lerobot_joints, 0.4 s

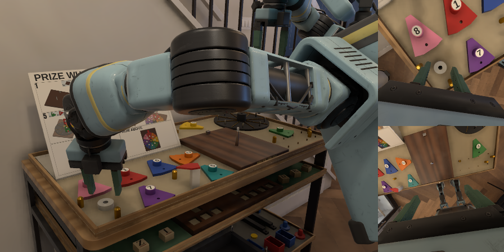R joints 140 2 -63 91 -67 115 -81, 363 39 337, 0 0 -100, 0 -100 0, 110. L joints 60 106 -49 100 114 -63 -52, 376 581 53, 16 -18 -97, -70 -71 2, 50. Torso joints 367. Base. Camera -234 851 408, 73 -61 -30, -64 -77 2
{"right_j1.pos": 139.8, "right_j2.pos": 1.7, "right_j3.pos": -63.4, "right_j4.pos": 91.2, "right_j5.pos": -67.4, "right_j6.pos": 115.0, "right_j7.pos": -80.7, "right_grip.pos": 100, "left_j1.pos": 60.4, "left_j2.pos": 106.3, "left_j3.pos": -48.9, "left_j4.pos": 100.2, "left_j5.pos": 113.8, "left_j6.pos": -62.5, "left_j7.pos": -51.9, "left_grip.pos": 46, "t1.pos": 367.4, "forward.pos": 0.0, "left.pos": 0.0, "turn_left.pos": 0.0}

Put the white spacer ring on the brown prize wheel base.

{"right_j1.pos": 139.8, "right_j2.pos": 1.7, "right_j3.pos": -63.4, "right_j4.pos": 91.2, "right_j5.pos": -67.4, "right_j6.pos": 115.0, "right_j7.pos": -80.7, "right_grip.pos": 100, "left_j1.pos": 59.5, "left_j2.pos": 105.7, "left_j3.pos": -51.9, "left_j4.pos": 100.5, "left_j5.pos": 112.6, "left_j6.pos": -58.3, "left_j7.pos": -52.5, "left_grip.pos": 46, "t1.pos": 367.4, "forward.pos": -0.1, "left.pos": -0.1, "turn_left.pos": 0.0}
